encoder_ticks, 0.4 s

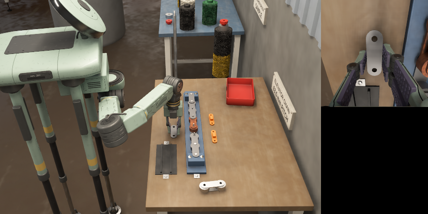R joints 94 103 -75 142 -70 89 -32, 495 -97 22, 0 0 -100, 99 -15 0, 28. Torso joints 606. Base. Camera 336 -1332 1069, 7 80 -59, 99 -12 -5
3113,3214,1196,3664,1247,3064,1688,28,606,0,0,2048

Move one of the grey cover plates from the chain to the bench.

3113,3211,1188,3667,1238,3060,1689,0,606,0,0,2048
